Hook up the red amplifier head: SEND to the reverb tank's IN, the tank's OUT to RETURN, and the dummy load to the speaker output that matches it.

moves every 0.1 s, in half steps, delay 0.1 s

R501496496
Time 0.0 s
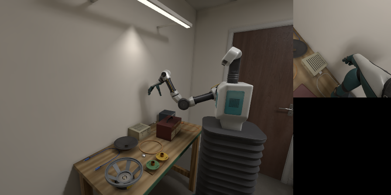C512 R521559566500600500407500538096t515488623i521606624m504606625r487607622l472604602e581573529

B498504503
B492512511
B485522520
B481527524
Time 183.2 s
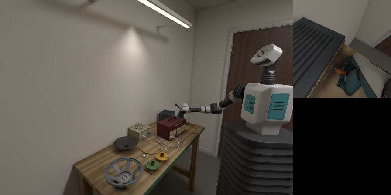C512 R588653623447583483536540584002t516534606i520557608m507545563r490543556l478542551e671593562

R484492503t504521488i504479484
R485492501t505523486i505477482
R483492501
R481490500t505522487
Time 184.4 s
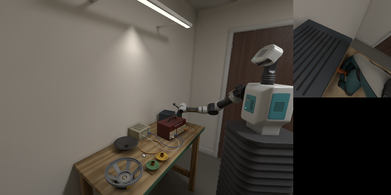C512 R583652625447583483537540584001t516535605i518558608m507545563r490543556l478542551e662594559

hold
R485490501
R494492500
R501492498
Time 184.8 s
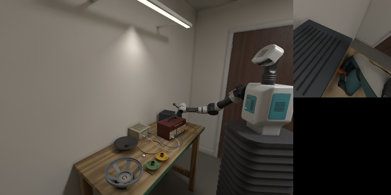C512 R583652625447583484537540584001t516535605i518558608m507545563r490543556l478542551e661594559

R508494496t503517490i504482488
Rt500506497i501493497
Rt499499500i500501500
Rt499497500i500503500
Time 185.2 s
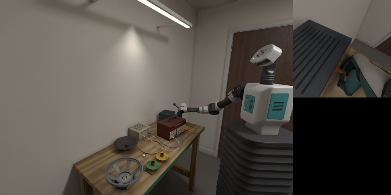C512 R584652625446583484536540584002t517535605i518558608m507545563r490543556l478542551e665594561

Rt499495500i499504499
Rt500493500i499507499m500499505r500498503l501498502
Rm500499506r500498506l500499503
Rt501499501i500503500m500500506r500498506l500498505
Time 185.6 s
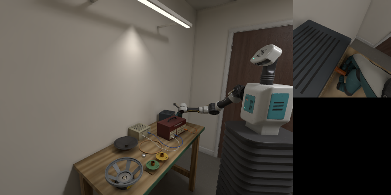C512 R584652625446583483536540584012t516528605i517565608m507544566r490542558l479541552e665594561

Rm500500506r500500502
Ri500499500r500500502
Rm499499503r500500502l500500502
hold
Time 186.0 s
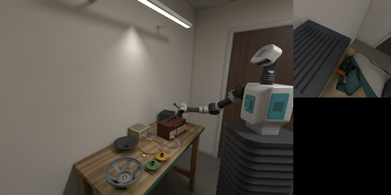C512 R584652625446583483535540584012t517528606i517566608m507544573r490541563l478539557e666594561

R503490497m500500501r500500502l501500502
R506480496r500500502
R514468490
R525458483l500500501
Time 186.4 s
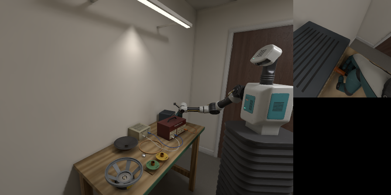C512 R585650625446583483536540584011t517528606i517566608m506543574r490541565l479539559e667593561

R537454476
R547456473
R545464471
R528478478
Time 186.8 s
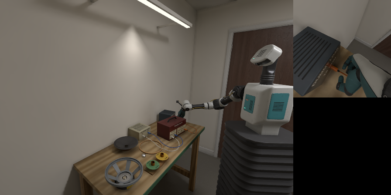C512 R592642620446583484536540585012t517528606i517566608m506544574r490541566l479539560e681585569

hold
hold
hold
R502458494508498488500t500497500i500502500
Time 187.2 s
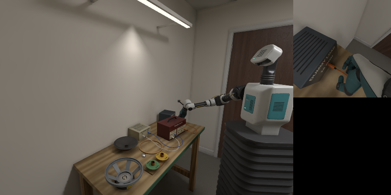C512 R594641618446583483535540584012t517528606i517566608m506544574r490541566l479539560e686576574

R506420487516498476500t499486503i498514502
R505396485524496470500
R504398487526494473500t498490502i498510502
R504394493526498477500
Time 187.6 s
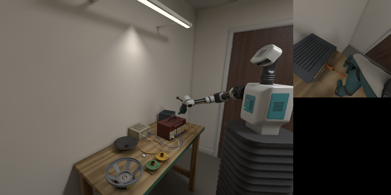C512 R595627617460591493539524589030t516516609i516578610m506544574r490541566l479539560e684570577

R507396498525502483500
R506432500514502490500
R504470499506500496500
hold
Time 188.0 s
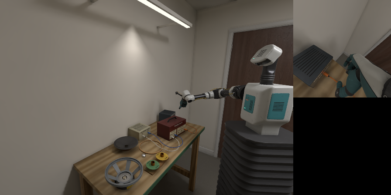C512 R597611617470595505541508591033t515514609i515580611m506544574r490541566l479539560e682560580

hold
hold
hold
hold
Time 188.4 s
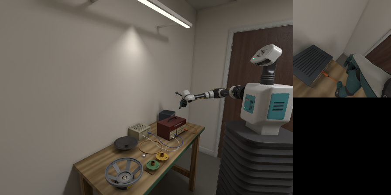C512 R597611618470595505541508591034t515514609i515580611m506544574r490541566l479539560e682559580

hold
hold
hold
hold
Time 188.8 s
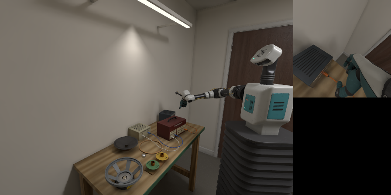C512 R597611617470595505541508591034t515514609i515580611m506544574r490541566l479539560e682559580

done
